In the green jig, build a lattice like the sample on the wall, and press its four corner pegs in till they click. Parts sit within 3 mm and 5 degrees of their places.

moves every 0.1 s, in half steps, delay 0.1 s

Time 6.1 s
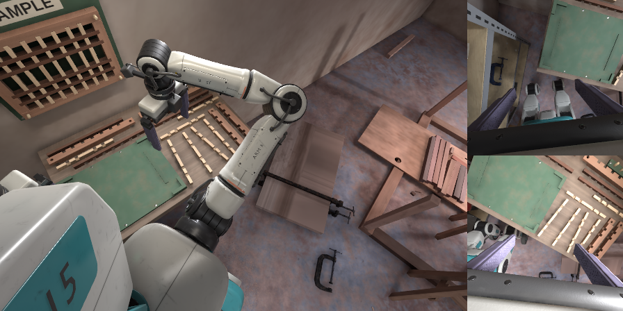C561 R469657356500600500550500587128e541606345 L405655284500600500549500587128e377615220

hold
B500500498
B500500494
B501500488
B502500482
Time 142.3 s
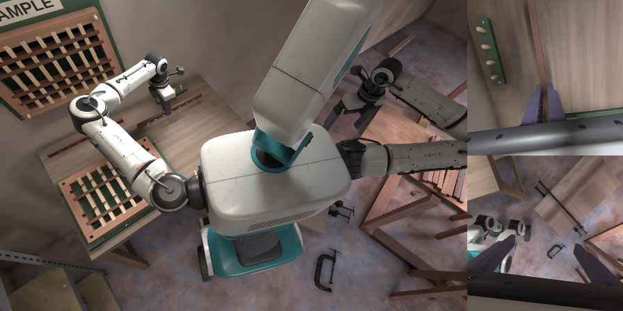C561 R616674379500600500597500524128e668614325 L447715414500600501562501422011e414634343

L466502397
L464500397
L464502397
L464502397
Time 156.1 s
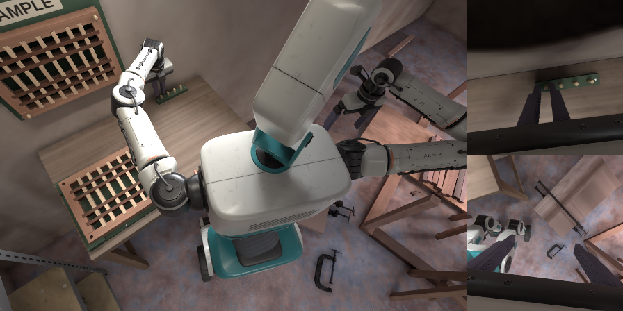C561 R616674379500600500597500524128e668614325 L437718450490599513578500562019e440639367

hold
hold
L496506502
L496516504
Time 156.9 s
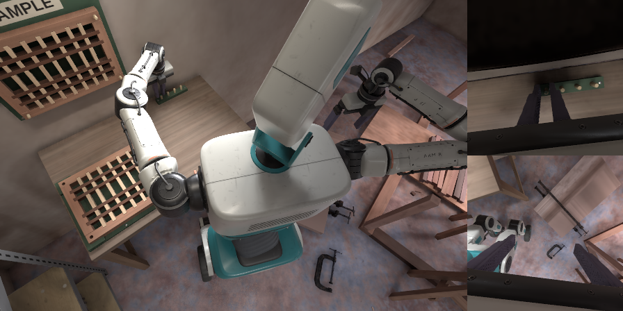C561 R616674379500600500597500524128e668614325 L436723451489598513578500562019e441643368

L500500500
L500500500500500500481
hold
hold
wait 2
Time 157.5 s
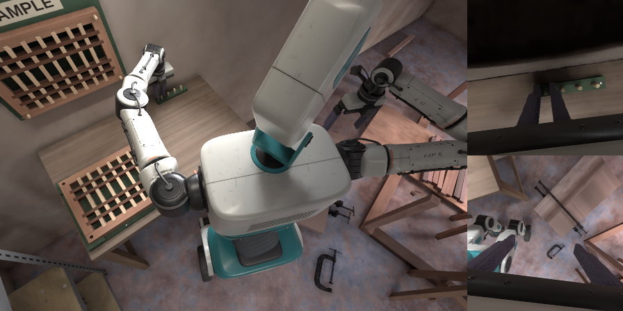C561 R616674379500600500597500524128e668614325 L436723450489598513578500562010e441643368

hold
L500494500
Re500500500 L498474498e494478498
L495450492
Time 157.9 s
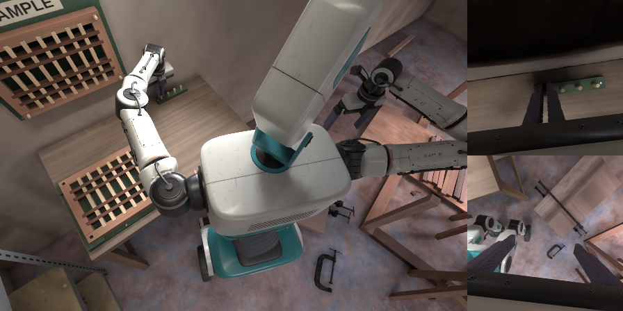C561 R616674379500600500597500524128e668614325 L436722450489598513578500562009e440640367

L477442466
L459448439
L448468418
L445488409e420474417
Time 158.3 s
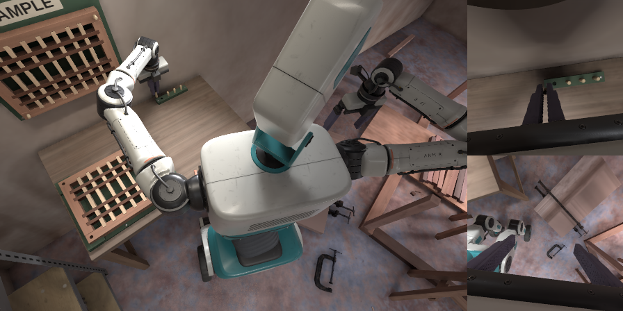C561 R616674379500600500597500524128e668614325 L429710441488598514578500562009e425632355

L441498407e429482412
L441500407e437492411
L441502407e445498409
L441502407e453500408
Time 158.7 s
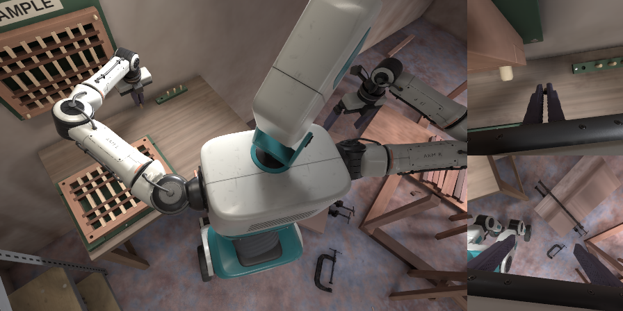C561 R616674379500600500597500524128e668614325 L416710420489598514578500562009e410629336

L441502407
L443500409
L443500409
L441500409
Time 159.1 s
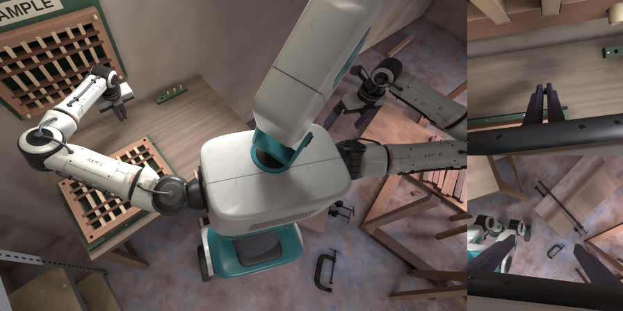C561 R616674379500600500597500524128e668614325 L403710400489598514579500562009e402632314

L441502409
L441500409
L443500409
L443500409
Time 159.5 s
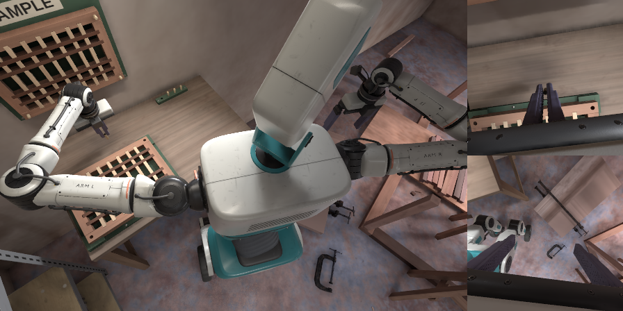C561 R616674379500600500597500524128e668614325 L390710380489598514579500562009e401638293

L441500409
L441500407
L441502407e521536431
L443502409e523536440
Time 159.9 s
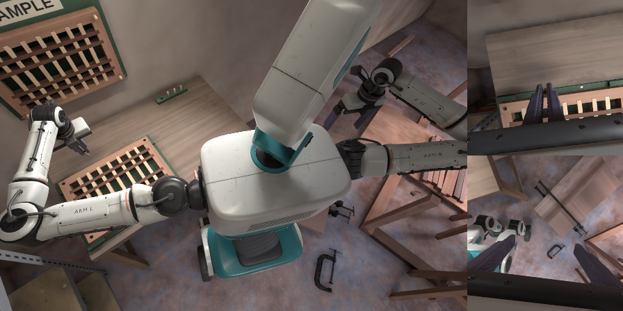C561 R616674379500600500597500524128e668614325 L377710359489598514579500562009e404646275

L443504411e524530446
L446508416e521524458
L461516439
L475522464
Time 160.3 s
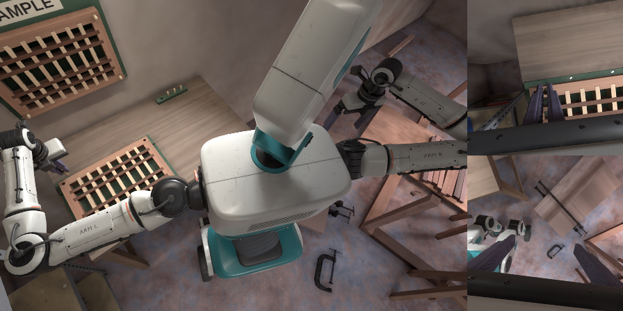C561 R616674379500600500597500524128e668614325 L365711340490598514579499562009e409651265

L487516483
hold
hold
hold
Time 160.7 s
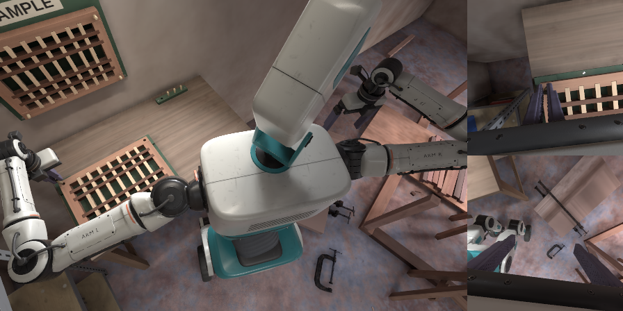C561 R616674379500600500597500524128e668614325 L363714337489599513579500562009e410652264

L502504502
L502510504500500502500
L502514502
L500516500
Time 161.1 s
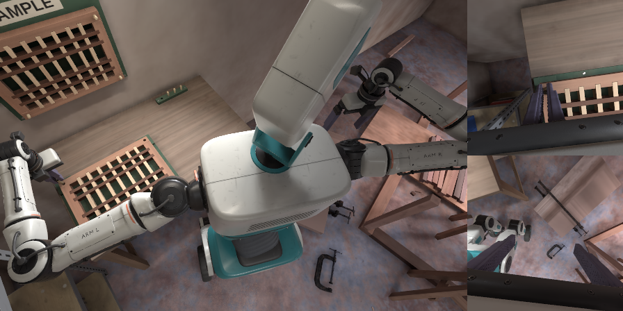C561 R616674379500600500597500524128e668614325 L363716337488598513578501562009e410652264

L500522500
L500524500
L500514500
hold
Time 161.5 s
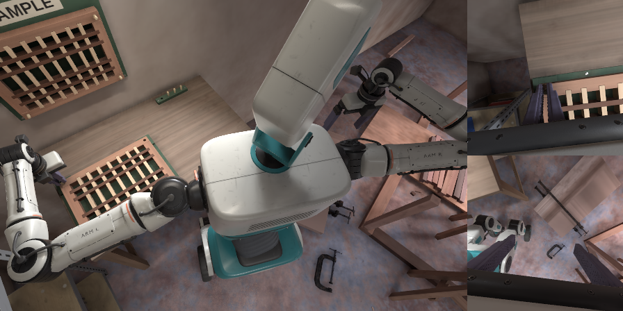C561 R616674379500600500597500524128e668614325 L363720337488598513578501562009e410651264

L500504500
hold
L500504500500500500510
L500504500500500500508
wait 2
L500498500
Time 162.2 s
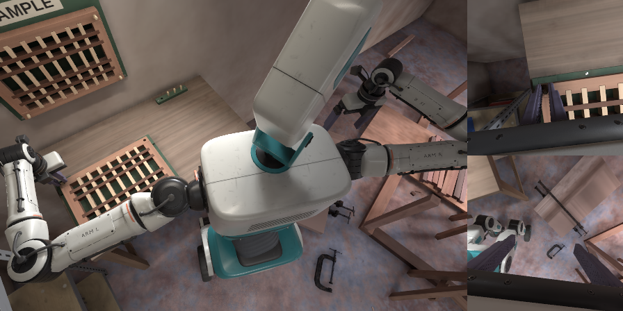C561 R616674379500600500597500524128e668614325 L363720337488598513578501562019e410651264

L498480504
L496466506
L498476506
L500492502
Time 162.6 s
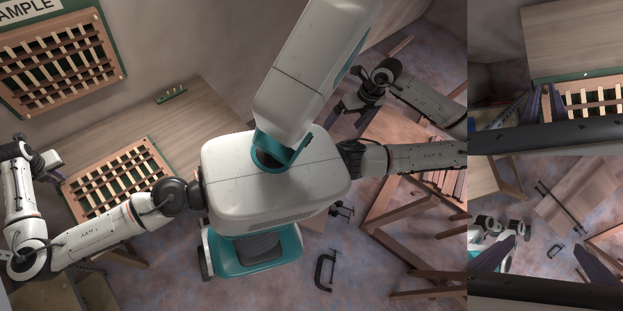C561 R616674379500600500597500524128e668614325 L362716338488598513579501562017e409651265

hold
L498500500500500500483
hold
hold
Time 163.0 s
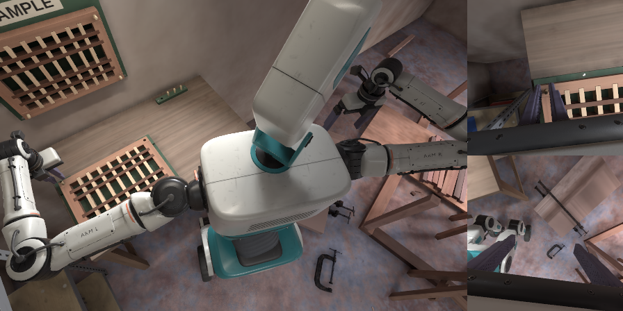C561 R616674379500600500597500524128e668614325 L362715338488598513578501562017e409651265

hold
hold
hold
hold
L500508500
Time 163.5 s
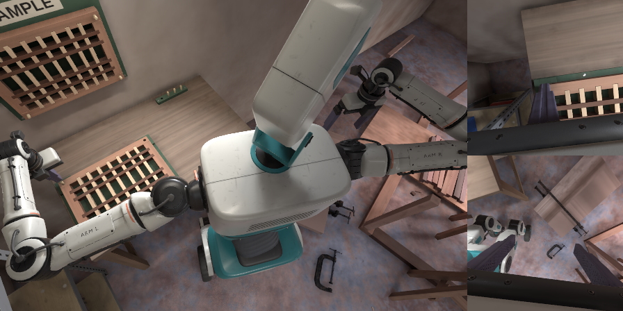C561 R616674379500600500597500524128e668614325 L362715338488598513578501562000e409651265

L500516500
L500520500
L500524500
L500530498e500506502
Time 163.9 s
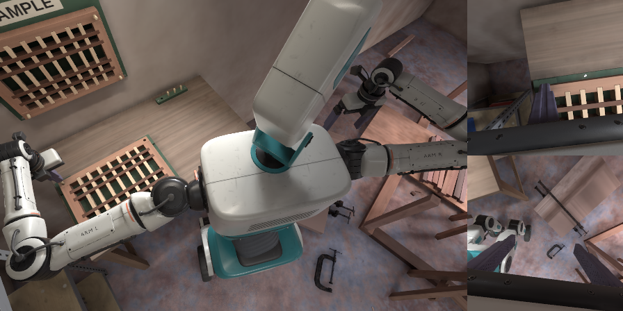C561 R616674379500600500597500524128e668614325 L362718339488598514579501562000e409650265

L500532496
L500534494
hold
hold
L500538494
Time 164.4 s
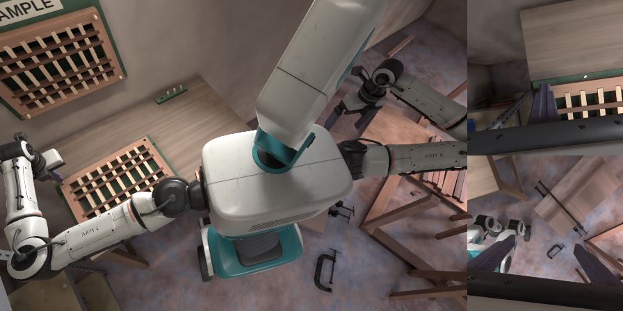C561 R617675378500600500597500524128e668614325 L362718339487598514579502562000e409651265

L500544494
L500544494
L500536496498500498500
hold
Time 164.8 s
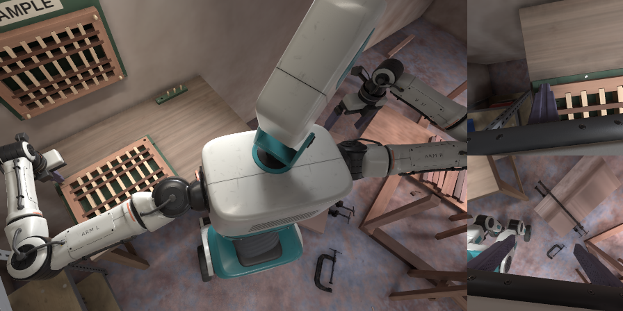C561 R617675378500600500597500524128e668614325 L362719339487598514579502562000e409651266

hold
L500512496
L506490502
L525480536502508498500
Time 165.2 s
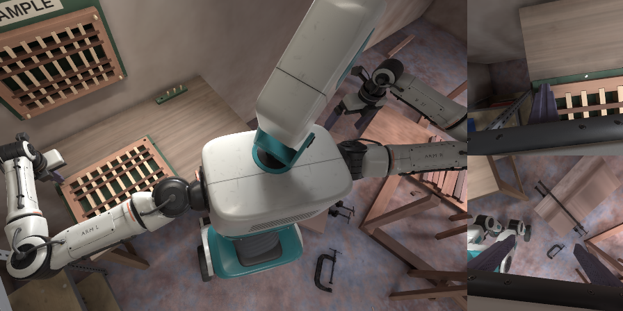C561 R616674379500600500597500524128e668614325 L362719339488598512579502562000e409651266

L549478570504514502518
L558486585504516502500
L557496587504516500500
L559500587504516500500
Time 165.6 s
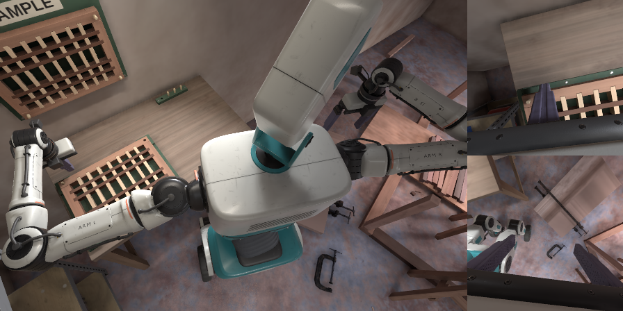C561 R616674379500600500597500524128e668614325 L373715354488598516584501554000e405646274

L559500587504518502500
L559500587504518500500
L559500587504516500500
L559500587504516500500
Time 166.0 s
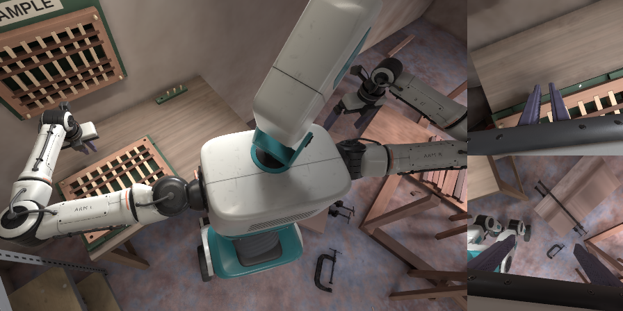C561 R616674379500600500597500524128e668614325 L386715373490598519591501542018e401640288

L559500587506516500500e494470574
Re502502500 L559498587506516500500e498468576
L559498587504518500500
L559500587504518500500
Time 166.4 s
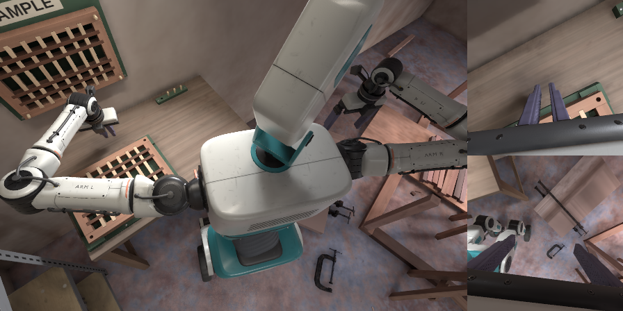C561 R616674378500600500597500524128e668614325 L399715393492597523595501531018e401634306

L559500587506516500500
L558500585506516500500
L560500585504516500500e524486580
L559498587504516500500e530488583
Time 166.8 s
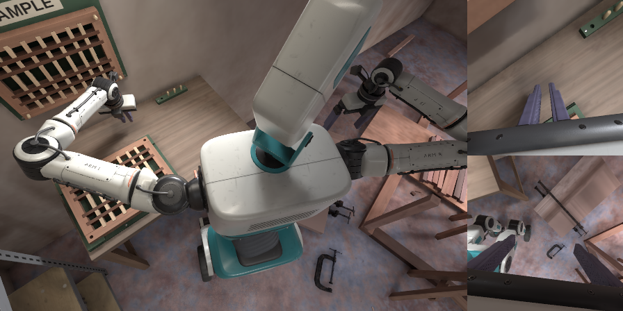C561 R616674379500600500597500524128e668614325 L413715412494596527598501518018e405631324

L559498587504516500500e534494579
L560500585506518498500
L560500585506518500500
L559498587504516500500
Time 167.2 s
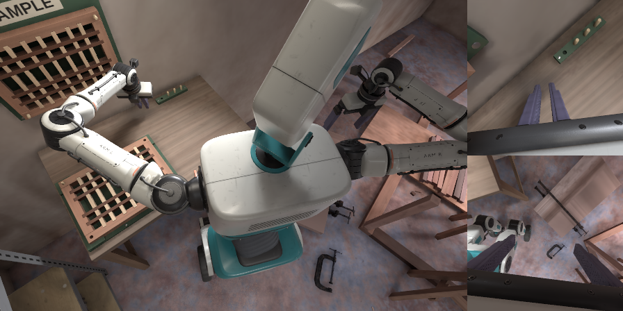C561 R616674379500600500597500524128e668614325 L426715431499595530600500505018e414631342

L559498587504516500500
L558500585506516500500
L552502578506514498500e559514563
L538508555504510500500e547512544
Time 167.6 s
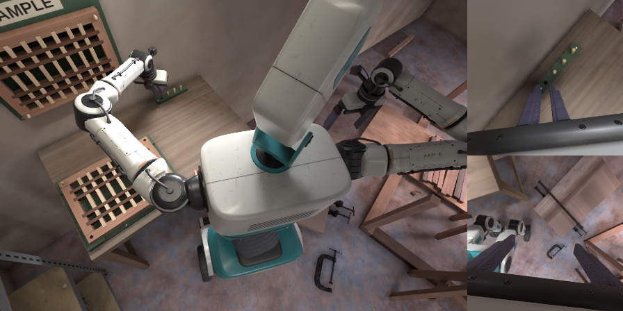C561 R616674379500600500597500524128e668614325 L440715450503594533600500492018e427635358

L520514532502506500500
L507512513502502500500
hold
hold
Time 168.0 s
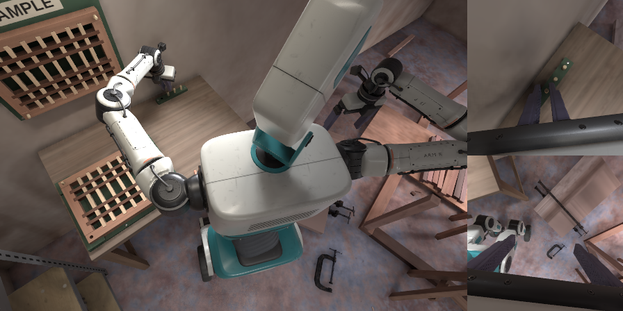C561 R616674379500600500597500524128e668614325 L444717456504594534599500489018e431637361

hold
L498508500
L500518500
L500526500
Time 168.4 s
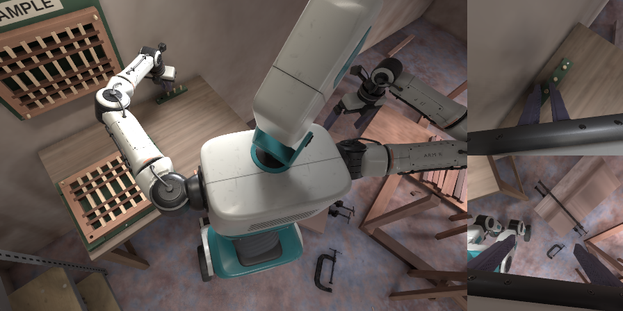C561 R616674379500600500597500524128e668614325 L444718456504594534599500489018e431638361

L500526500
L500516500
hold
hold
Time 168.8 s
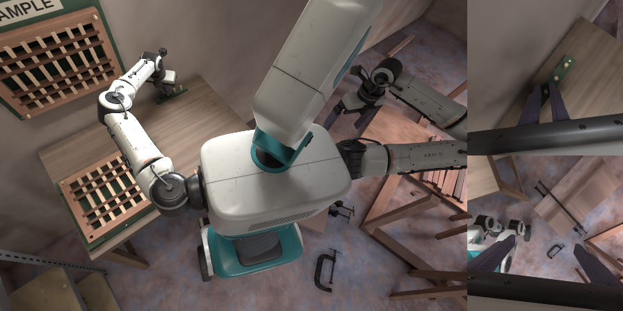C561 R616674379500600500597500524128e668614325 L444723456504594534599500489018e431640361

L500500500500502500482
L500500500
hold
hold
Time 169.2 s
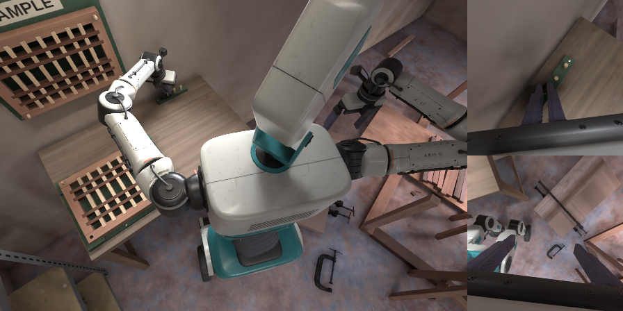C561 R616674379500600500597500524128e668614325 L444723456504594534599500488009e431640361

L500496500
L500474498
L497450490500502500500
L491442461500512500500
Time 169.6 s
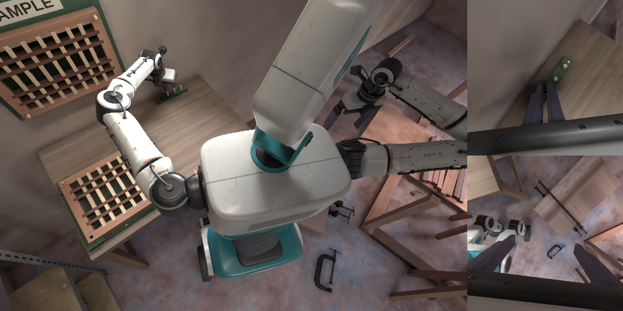C561 R616674379500600500597500524128e668614325 L444717456504594534599500487009e429637360

L484448428500520500500e437458437
L477468408500522500500
L476488396498524498500
L474500394496524498500
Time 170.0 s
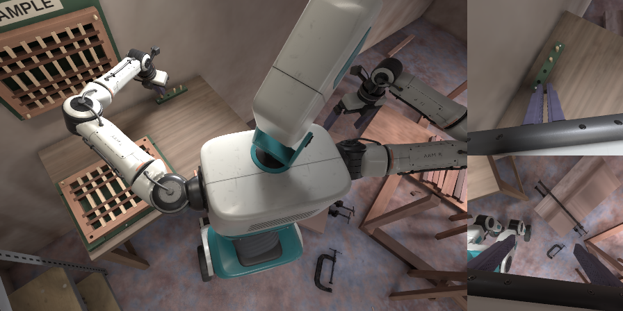C561 R616674379500600500597500524128e668614325 L439709437509594534596501472009e414631343

L474502394498524500500e449502408
L474502394498524500500e456502400
L474502392498524500500e464510401
L474502392498524500500e472516401
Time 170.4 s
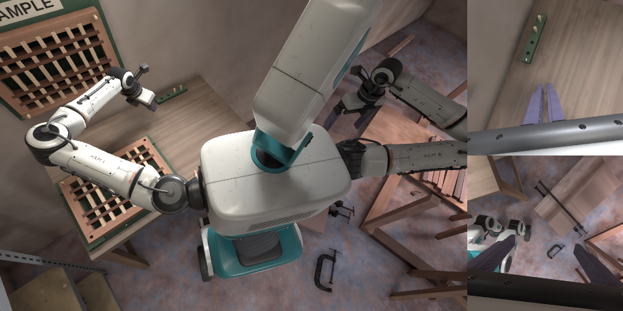C561 R616674379500600500597500524128e668614325 L433709413515594532589501455009e404632321

L474502392498524500500e480518400
L474502394498524500500
L474504392498524500500
L474502392498524500500
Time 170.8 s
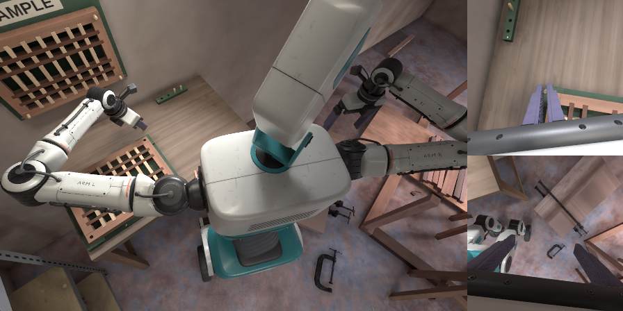C561 R616674379500600500597500524128e668614325 L428709390520594528580501440009e401638297

L474502392498526500500
L474502394498526500500
L472502391496524500500
L472502391496524500500
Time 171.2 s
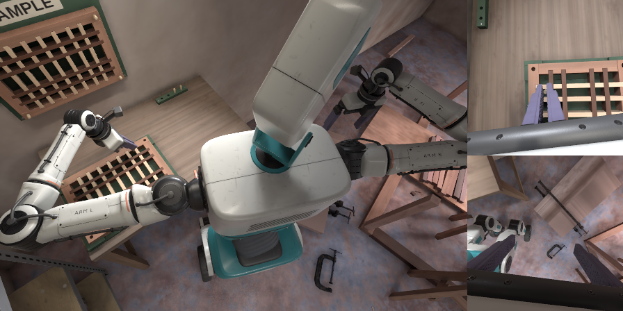C561 R616674379500600500597500524128e668614325 L422709366525594524567501426009e405645275

L474502392498524500500e539534419
L472502391498524500500e544536419
L472502391498524500500e546528429
L472502391498524500500e547522438
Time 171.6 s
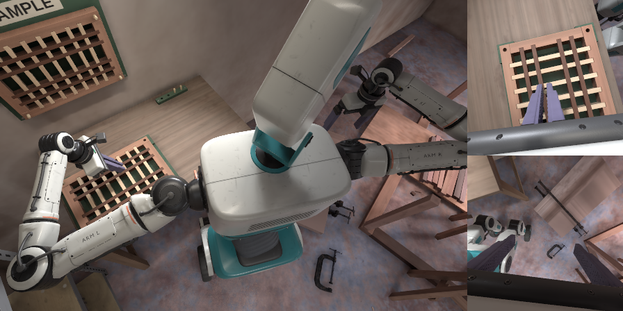C561 R616674379500600500597500524128e668614325 L416709342529594519552501415009e414652257

L473502390498524500500e549516442
L473502390498524500500e546510451
L473502390496524500500
L473502390496524500500e540476457
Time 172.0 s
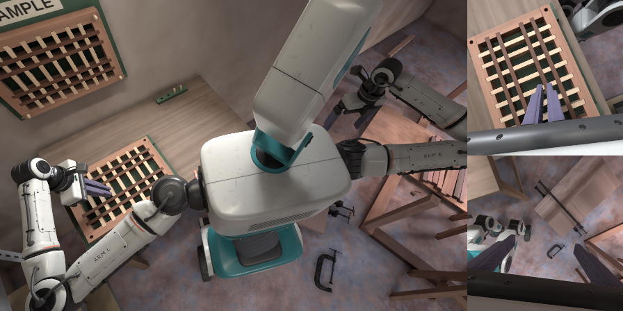C561 R616674379500600500597500524128e668614325 L410710318532594513536501407009e425655244

L472502391498524500500e540446455
L474504394498524500500e535434463
L474508402498522500500e530456472
Re500498500 L480516426500516500500
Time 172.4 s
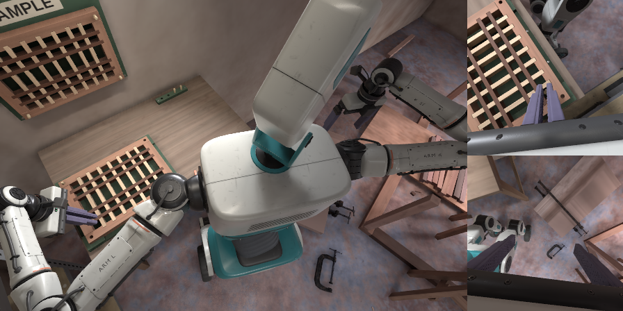C561 R616674379500600500597500524128e668615325 L404711295534594507519500402009e433644236

L488520455500510500500
L496516480
L498506494498502502500e502506498
Re500500500 L500500500e500508500
